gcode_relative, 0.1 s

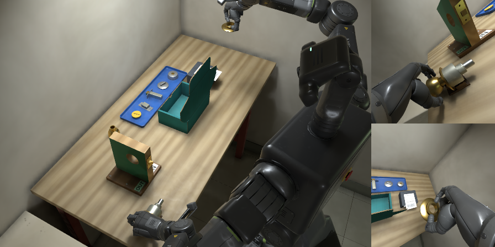R 551 -377 1191, 0 0 -100, 87 -49 0, 22, tips 17 21 107, 17 71 108, 7 45 63, -10 43 56, -22 41 51. L 321 338 841, 34 9 -94, -90 -24 -35, 60, tips 16 -9 125, 24 -84 126, 7 -84 126, -10 -42 59, -22 -41 53. Base. Camera -145 623 1939, 46 -49 -74, -73 -68 0

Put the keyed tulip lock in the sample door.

T1 G91 G1 X0.0 Y0.0 Z0.0 A0.0 B0.0 C0.0 S7.0
T2 G91 G1 X0.0 Y0.4 Z0.5 A-1.3 B6.3 C-0.1 S66.9
